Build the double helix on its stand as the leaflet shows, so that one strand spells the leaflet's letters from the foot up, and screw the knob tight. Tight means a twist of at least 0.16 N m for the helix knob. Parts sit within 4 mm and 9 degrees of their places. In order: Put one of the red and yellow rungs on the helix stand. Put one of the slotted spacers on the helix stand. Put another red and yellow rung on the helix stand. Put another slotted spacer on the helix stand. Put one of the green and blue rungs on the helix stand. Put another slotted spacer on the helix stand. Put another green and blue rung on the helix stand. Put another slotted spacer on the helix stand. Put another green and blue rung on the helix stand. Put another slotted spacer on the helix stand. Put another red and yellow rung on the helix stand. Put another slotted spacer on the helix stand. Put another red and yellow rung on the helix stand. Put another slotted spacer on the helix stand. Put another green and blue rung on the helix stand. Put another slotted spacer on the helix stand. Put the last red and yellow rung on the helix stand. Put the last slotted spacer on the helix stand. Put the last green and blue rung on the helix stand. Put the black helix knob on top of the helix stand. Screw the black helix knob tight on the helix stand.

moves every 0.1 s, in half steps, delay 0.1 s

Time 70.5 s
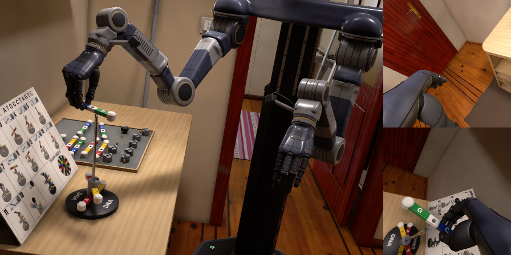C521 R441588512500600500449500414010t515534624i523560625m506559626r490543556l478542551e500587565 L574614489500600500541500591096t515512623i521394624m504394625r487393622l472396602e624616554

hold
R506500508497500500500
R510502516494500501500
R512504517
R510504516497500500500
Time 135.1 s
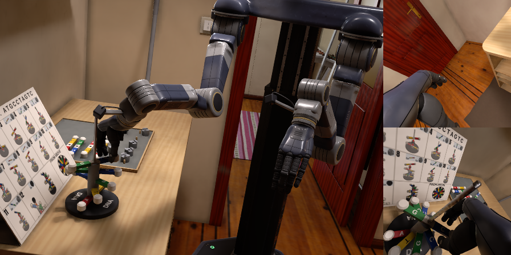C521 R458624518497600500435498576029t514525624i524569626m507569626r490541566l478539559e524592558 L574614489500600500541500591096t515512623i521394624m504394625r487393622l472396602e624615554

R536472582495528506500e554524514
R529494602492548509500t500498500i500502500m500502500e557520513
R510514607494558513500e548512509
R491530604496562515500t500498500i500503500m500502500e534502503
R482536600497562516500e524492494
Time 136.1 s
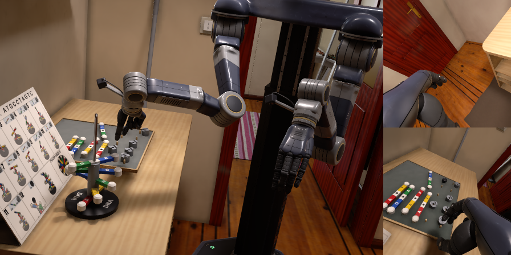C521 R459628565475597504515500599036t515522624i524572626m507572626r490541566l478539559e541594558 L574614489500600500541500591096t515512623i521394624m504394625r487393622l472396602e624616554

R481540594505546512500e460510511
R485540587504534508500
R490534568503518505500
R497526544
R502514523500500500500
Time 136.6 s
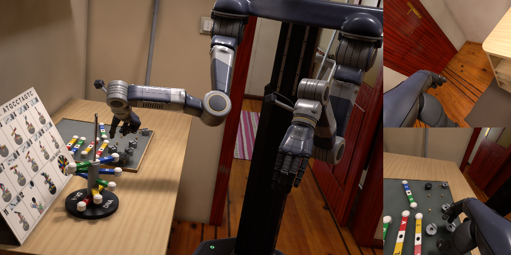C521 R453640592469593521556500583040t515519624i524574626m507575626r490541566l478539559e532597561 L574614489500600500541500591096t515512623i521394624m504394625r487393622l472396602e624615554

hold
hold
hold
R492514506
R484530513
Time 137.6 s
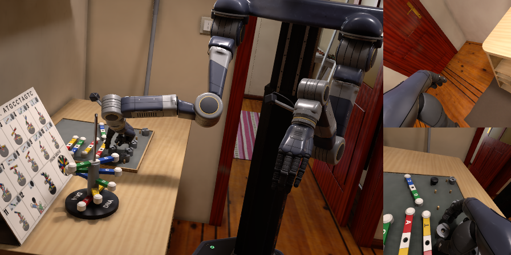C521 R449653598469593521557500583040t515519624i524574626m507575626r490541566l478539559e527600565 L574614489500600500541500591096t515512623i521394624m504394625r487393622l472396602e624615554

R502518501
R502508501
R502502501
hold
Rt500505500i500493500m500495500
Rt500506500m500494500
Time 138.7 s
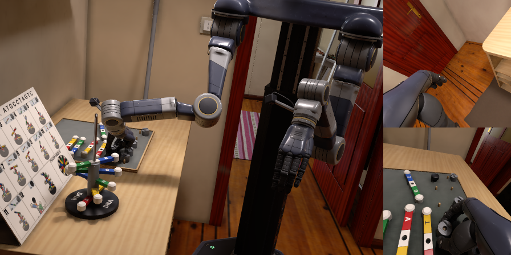C521 R449657598469593521556500583026t515525625i524565627m507566626r490541566l478539559e527601566 L574614489500600500541500591096t515512623i521394624m504394625r487393622l472396602e624615554

Rt501510498i499492498m499497498r500500498l501500499
Rt502517496i499490497m499495497r500500497l501500497
Rt501517496i499490497m500494497
Ri498489497m500493498r500500497
Ri498489497r500500497l501500498
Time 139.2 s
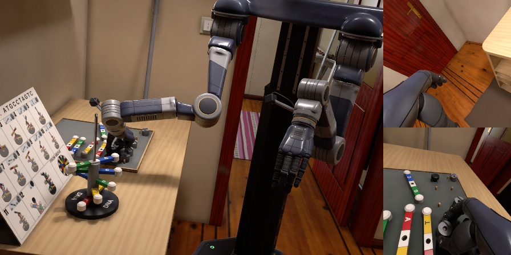C521 R449657598469593521556500583024t515526624i524564626m506565625r490541563l479539557e527601567 L574614489500600500541500591096t515512623i521394624m504394625r487393622l472396602e624615554

Rm500493498l501500498
Rr500500497l500500498
Rl500500498
R501496498
R501476498r500501497l500501498
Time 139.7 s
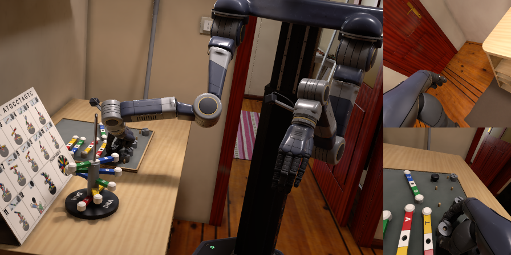C521 R449657598469593521556500583024t514526624i524564626m507565626r490540559l479540554e527601566 L574614489500600500541500591096t515512623i521394624m504394625r487393622l472396602e624615554

R501452496e506488484
R501426483500492500500e514484477
R504410470500480500500e525486479
R505416457500462500500t503516496r499501499l500501499
R504430449500446500500
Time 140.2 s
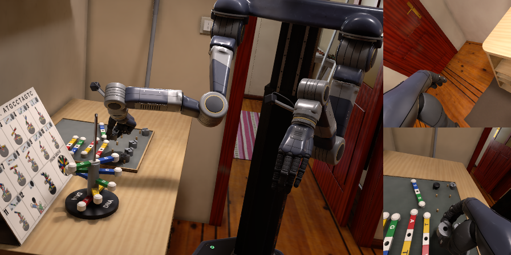C521 R449640592467593517547500588024t514526624i524563626m507565626r490541557l479541552e530598562 L574614489500600500541500591096t515512623i521394624m504394625r487393622l472396602e624616554

R502440447502438501500
R501444449502436501500
R501444452500438500500
R501444452500438500500e533506514
R500444450500436500500
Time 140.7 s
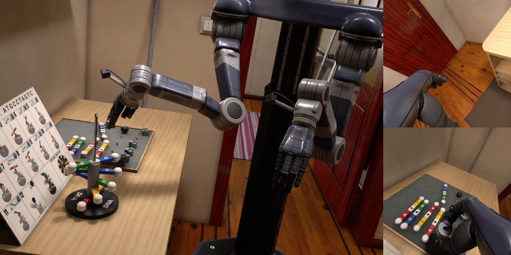C521 R449623577463593496489500599024t514526624i524563626m507565626r490542556l478541551e543602566 L574614489500600500541500591096t515512623i521394624m504394625r487393622l472396602e624616554

R500444450500438500500
R500444450500438500500
R500446450500436500500
R500446450500436500500
R500444450500438500500
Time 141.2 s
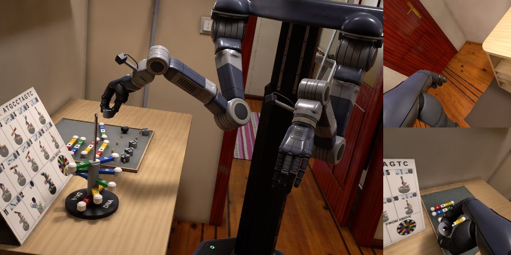C521 R449608561472593475433500575024t514526624i524563626m507565626r490542556l478541551e547602568 L574614489500600500541500591096t515512623i521394624m504394625r487393622l472396602e624615554

R498444449499438502500
R498444449499436502500
R498446449500436500500
R498448446500438500500
R499452436500438500500e455454457
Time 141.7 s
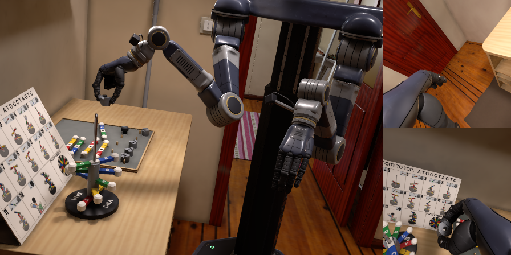C521 R449592546491593464403500523024t514526624i524563626m507565626r490542556l478541551e540596560 L574614489500600500541500591096t515512623i521394624m504394625r487393622l472396602e624615554

R498460425500440500500e458452463
R499474413498454499500e473462473
R502486408497472500500
R503498424499488502500
R504504449
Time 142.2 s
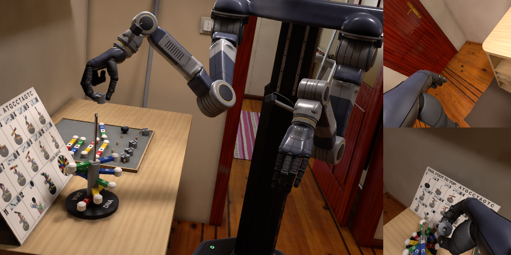C521 R449585525507593463402500482024t514526624i524563626m507565626r490542556l478541551e531585552 L574614489500600500541500591096t515512623i521394624m504394625r487393622l472396602e624615554

R502504476
hold
hold
hold
R502500501
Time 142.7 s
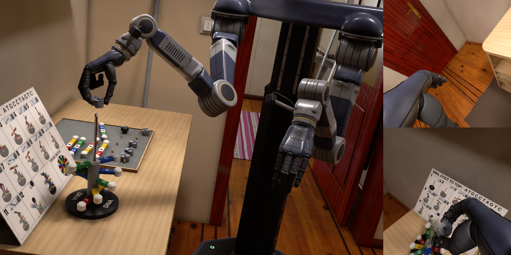C521 R449586518507593463402500481024t514526624i524563626m507565626r490542556l478541551e532585551 L574614489500600500541500591096t515512623i521394624m504394625r487393622l472396602e624615554

R502500494502500501500
R504500483504500501500
R505500475506500502500
R504500477
R504504483503500500500
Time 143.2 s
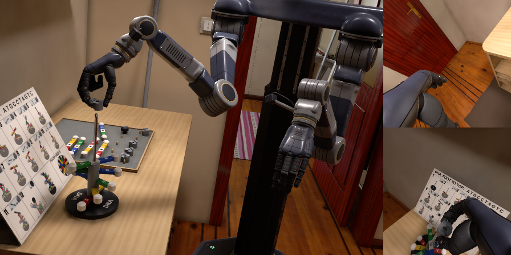C521 R449586514506594466402499481024t514526624i524563626m507565626r490542556l478541551e532585551 L574614489500600500541500591096t515512623i521394624m504394625r487393622l472396602e624615554

R503508490
R503510497
R502514501
R500516503
R500516503
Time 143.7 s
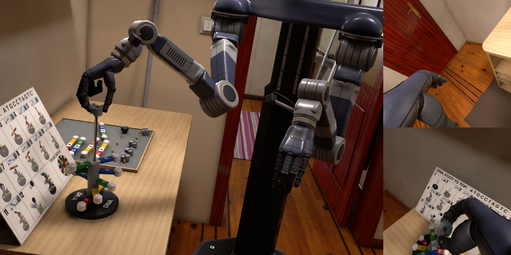C521 R449589511506594467402500481024t514526624i524563626m507565626r490542556l478541551e533585551 L574614489500600500541500591096t515512623i521394624m504394625r487393622l472396602e624615554

R502510501
hold
hold
hold
R500518503502502501500
R500542503502504501500
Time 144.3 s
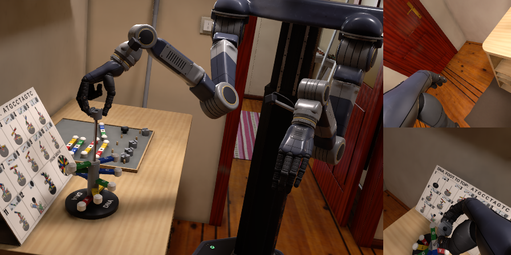C521 R450591511506594467402500481024t514526625i524563626m507565626r490542556l478541551e534587552 L574614489500600500541500591096t515512623i521394624m504394625r487393622l472396602e624615554

R503562503500506500500
R503572503499506502500e521532528
R502576501499506502500
R502572501500506500500
R502560504500506500500
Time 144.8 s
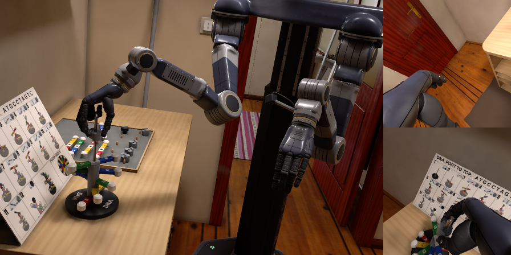C521 R449606511504594467401499485024t514526625i524563626m507565626r490542556l478541551e538595559 L574614489500600500541500591096t515512623i521394624m504394625r487393622l472396602e624615554

R502550504
R502538501500504500500
R502528501
R502520501
R502516501
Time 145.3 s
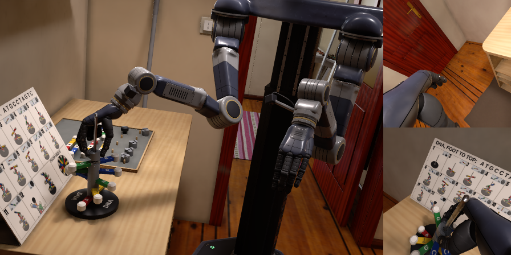C521 R449622511503594467401500490024t515526625i524563626m507565626r490542556l478541551e540600565 L574614489500600500541500591096t515512623i521394624m504394625r487393622l472396602e624615554

R502508501
Rt503512497i499492498m500495498r500501499
Rt501504499i500497499m500498499r500501500
R500500503t500499500i500501500m500501500r500499500
Rt499498500i499502500m500503500r500499500
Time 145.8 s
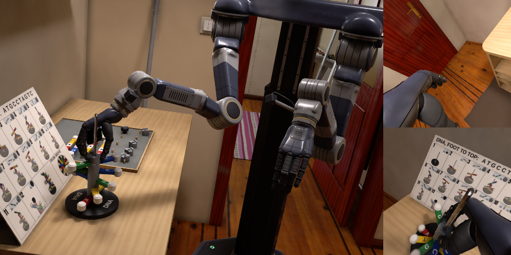C521 R450624511503594467401500490024t515525625i525563626m507565625r490543556l478541551e540601566 L574614489500600500541500591096t515512623i521394624m504394625r487393622l472396602e624615554

Rt500497500i499504500m500504500
Rt500496500i500504500m500505500
Rt500492500i500511499m500508500r500499502l500500503
Rt500496500i500509499r500499506l500499503
Rr500499505l501498506
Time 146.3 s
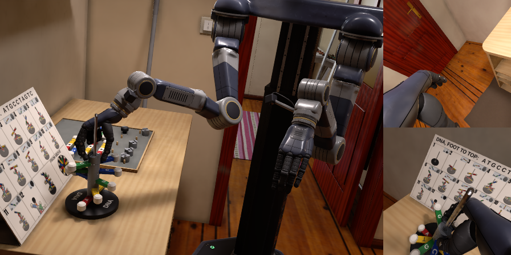C521 R449624512503594467401500490036t515520625i524570626m507571626r490541557l478541552e540601566 L574614489500600500541500591096t515512623i521394624m504394625r487393622l472396602e624615554

Ri500501500
Rr500500502l500500503
Rt500501500r500500502l500500502
Rr500500502l500500502
Rr500500502
Rr500500502
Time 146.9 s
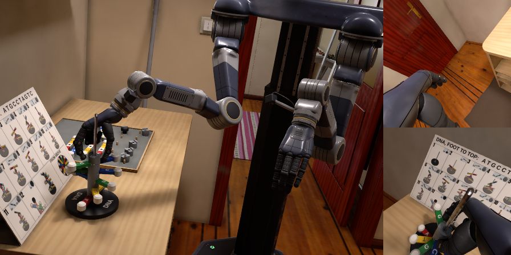C521 R449624512503594467401500490042t515518625i524575626m507575626r490540564l478540559e540601566 L574614489500600500541500591096t515512623i521394624m504394625r487393622l472396602e624615554

R502496504r500500502
R501486514
R498474527
R490466549
R484468570
R471488588503502500500
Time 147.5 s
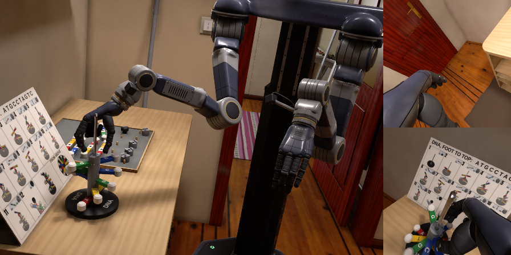C521 R449621516503594467401499490042t515518625i524575626m507575626r490540566l478540559e540601566 L574614489500600500541500591096t515512623i521394624m504394625r487393622l472396602e624615554

R459512602507504501500e477510512
R457524605513506500500
R457526602514506502500t500501500i500499500m500499500
R455526603514508502500t501505499i499497499m500497499
R455526603514508502500t500504500i500496500m500496500
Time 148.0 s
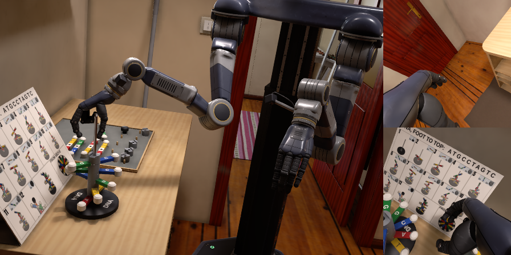C521 R438622545501597475400500494042t515519625i524575626m507575626r490540566l478540559e534605571 L574614489500600500541500591096t515512623i521394624m504394625r487393622l472396602e624615554

R455528603516508500500i500498500m500498500
R455526601516508500500t500507499i500497500m499497499r500500498l501500498
R455526601514508502500t500500499i500499500m500499500r500500501l500499500
R455526603513508500500t500504499i500497499m500497499r500500499
R457528602514508499500t500500501i500497500m500498501r500500501e455492510
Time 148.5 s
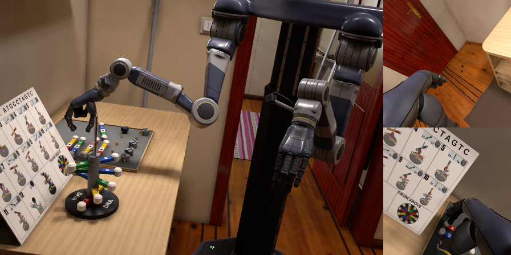C521 R425630574500599489400500502030t515526624i524571625m506571625r490540565l479539558e523606575 L574614489500600500541500591096t515512623i521394624m504394625r487393622l472396602e624615554

R456528599516506500500t500502501i500496500m500496500e455492510
R461530593512504502500t500502501m500496501e457494517
R466532584507504501500t500502500i500499500m500498500
R476528563t500508498i500497499m500497499r500500499l501501499
R485522540t500502499i500499500m500499499r500500501l501500500
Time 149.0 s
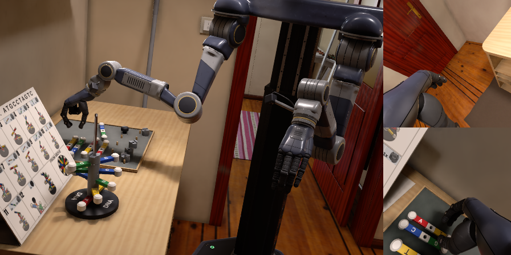C521 R413639601501600500400501507024t515527625i524567625m506566625r490540566l478539559e511604579 L574614489500600500541500591096t515512623i521394624m504394625r487393622l472396602e624615554

R495512519t500499500m500499500
Rm500501501r500500501l500500501
hold
hold
hold
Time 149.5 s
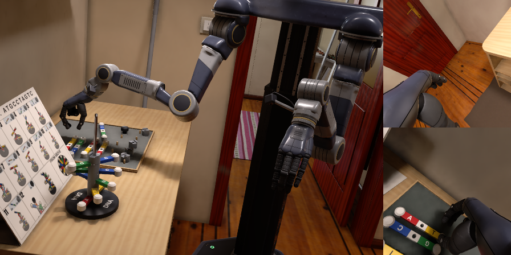C521 R411643606500600500400500507023t515528624i524566625m506566625r490540566l479539560e509604582 L574614489500600500541500591096t515512623i521394624m504394625r487393622l472396602e624615554

hold
R497514497
R494530495
R495538496
R497538497
R498532499
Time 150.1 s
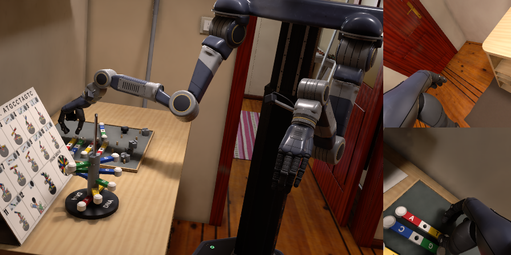C521 R409649605500600500400500507023t515528624i524566625m506566625r490540566l479539560e509605582 L574614489500600500541500591096t515512623i521394624m504394625r487393622l472396602e624615554

R502524501
R502518501
R502512501
R500508500
R499504502
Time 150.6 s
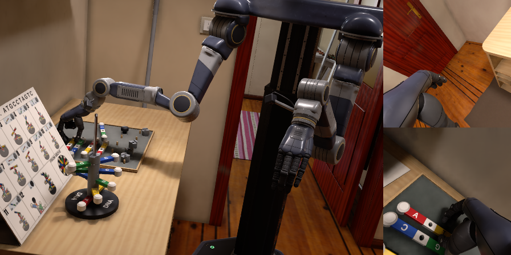C521 R409656605500600500400500507023t515528624i524566625m506566625r490540566l479539560e509605584 L574614489500600500541500591096t515512623i521394624m504394625r487393622l472396602e624615554

R496502502
R497504500
R500504500
hold
hold
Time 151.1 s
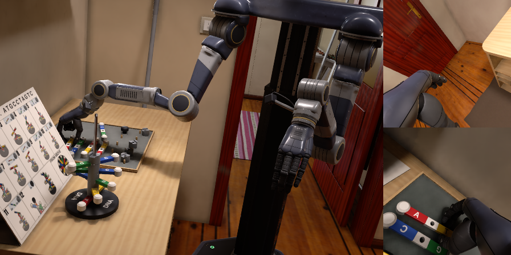C521 R408658605500600500400500507023t515528624i524566625m506566625r490540566l479539560e508605584 L574614489500600500541500591096t515512623i521394624m504394625r487393622l472396602e624615554

R502498501t500504500i500497500m500495500
Ri500496500
Rt500504500i500496500m500494500
Rt500504500i500496500m500494500
Rt500501500i500496500m500497499
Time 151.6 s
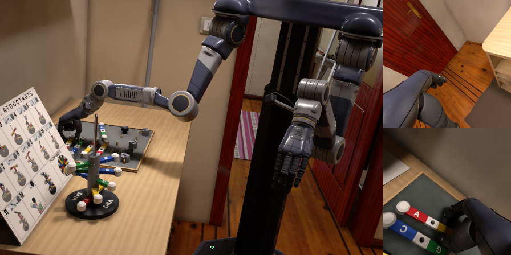C521 R408658605500600500400500507016t515531624i524562625m506561626r490540566l479539560e508605584 L574614489500600500541500591096t515512623i521394624m504394625r487393622l472396602e624615554

Rt500499500i500496500m500500499
Ri500496500
hold
Rt501511497i499497498m500495498r500500499l500500499
Rt502521494i498493497m499491497r500500497l501500497
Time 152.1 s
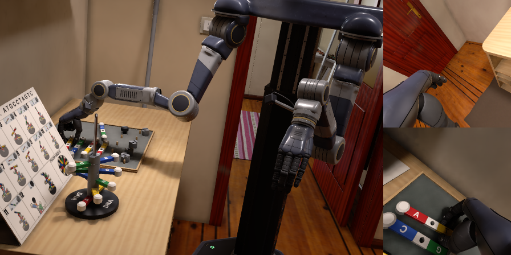C521 R408658605500600500400500507015t515529625i524558626m506561625r490540566l479539560e508605584 L574614489500600500541500591096t515512623i521394624m504394625r487393622l472396602e624615554

Rt503528490i498490496m499488495
R503494500t502525491i498488496r500500497
R503476500i498487495m499488495r500500497l501500497
R502452501
R502422501500498500500r500500497
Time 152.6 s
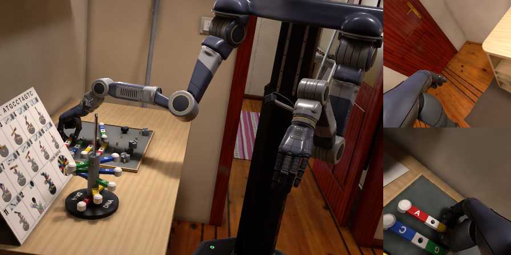C521 R408654605500600500400500507010t515533624i524558625m506559625r490540562l479539556e508605584 L574614489500600500541500591096t515512623i521394624m504394625r487393622l472396602e624615554

R503398500r500500497l500500498e480478478
R503382500500496500500e471470473
R505378497498494499500
R511380483498494499500r500501498l500501498
R517386467500494500500
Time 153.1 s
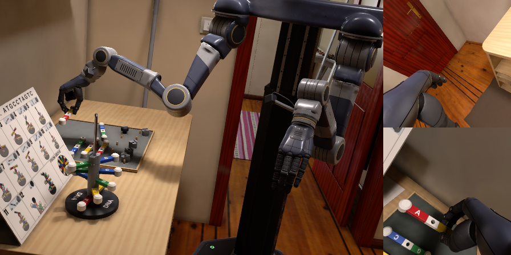C521 R408628605500600500400500504010t515533624i524558625m505559625r490540559l479539553e502599579 L574614489500600500541500591096t515512623i521394624m504394625r487393622l472396602e624615554

R527398442500494500500
R536410423500492500500r499501499l500501499
R541420414500492500500e514472455
R542426410498494499500
R542428410500494497500m500488494r500502499l500501500
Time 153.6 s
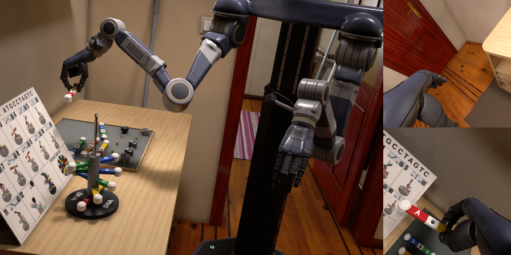C521 R417599585499600500400499497010t515533624i524558625m505559625r490541557l478541551e502592569 L574614489500600500541500591096t515512623i521394624m504394625r487393622l472396602e624615554

R543430411501492498500
R545438405500492500500
R548450399500494500500
R549466395500494500500
R550482390498494499500
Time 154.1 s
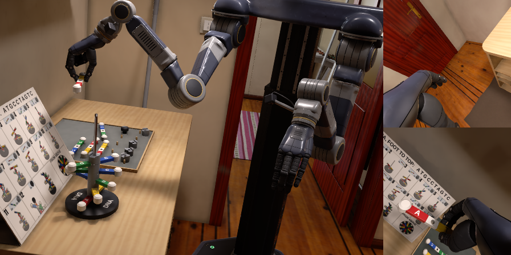C521 R429583558500600501400500491010t515533624i524558625m506558625r490543556l478542551e509585558 L574614489500600500541500591096t515512623i521394624m504394625r487393622l472396602e624615554

R550500390498494499500
R550514393
R546522401
R542522410e540500489
R534516432
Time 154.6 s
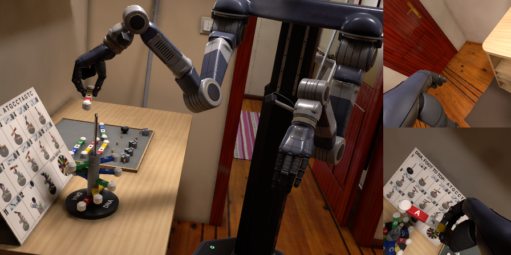C521 R440585530500600500401500488010t515533624i524558625m506558625r490543556l478542551e521585553 L574614489500600500541500591096t515512623i521394624m504394625r487393622l472396602e624615554

R524510452
R512504479
R504500495
hold
hold
R509500505493500502500
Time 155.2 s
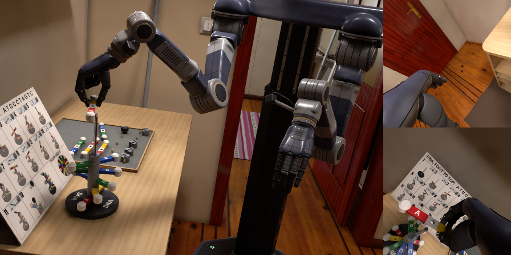C521 R446588519500600500401500488010t515533624i524558625m506558625r490543556l478542551e525584552 L574614489500600500541500591096t515512623i521394624m504394625r487393622l472396602e624615554

R516502506490500502500
R516508506492500501500t501524490
R512512505494500501500
R505510504
R502508501
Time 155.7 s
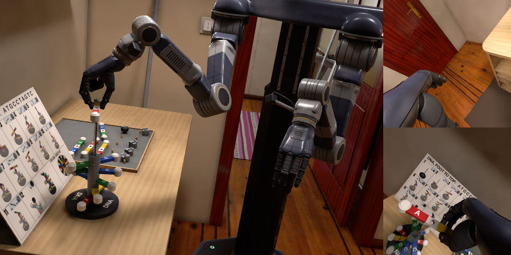C521 R448589519499600494401498488010t515533624i524558625m506558625r490543556l478542551e529588554 L574614489500600500541500591096t515512623i521394624m504394625r487393622l472396602e624615554

R502510501
R502512501
R503508503
R506504502
R502502501
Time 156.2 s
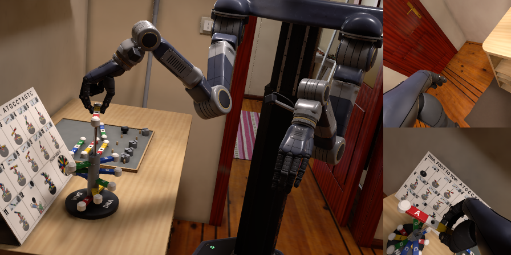C521 R448593519499600494401498488010t515533624i524558625m506558625r490543556l478542551e529590555 L574614489500600500541500591096t515512623i521394624m504394625r487393622l472396602e624615554

R497500503
R502500504
R505500504
R504500501
R502500501
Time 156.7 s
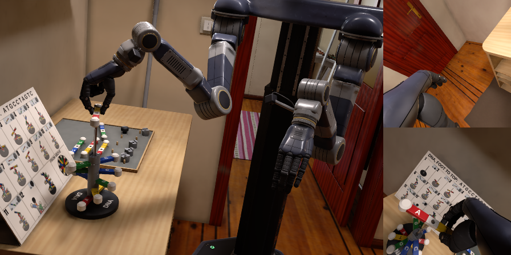C521 R448593519499600494401498488010t515533624i524558625m506558625r490543556l478542551e529590555 L574614489500600500541500591096t515512623i521394624m504394625r487393622l472396602e624615554

hold
R502498501
hold
R502498501
hold
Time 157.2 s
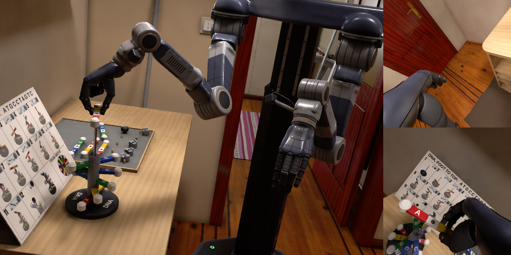C521 R448594519499600494401498488010t515533624i524558625m506558625r490543556l478542551e529590555 L574614489500600500541500591096t515512623i521394624m504394625r487393622l472396602e624615554

R502500501504498501500
R503502500506500502500
R504514501504506501500
R506528502500512500500
R509544502500520500500
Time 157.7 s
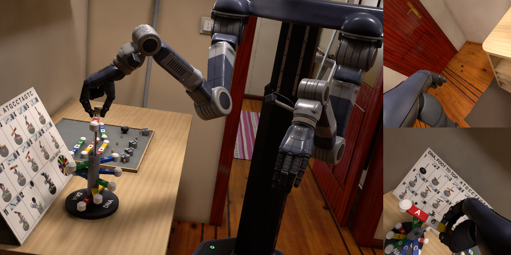C521 R449595519498600497401498489010t515533624i524558625m506558625r490543556l478542551e530591556 L574614489500600500541500591096t515512623i521394624m504394625r487393622l472396602e624615554

R510558503500526500500t501523491
R512564502500528500500
R512562502500528500500
R509554502500524500500
R507542501500518500500
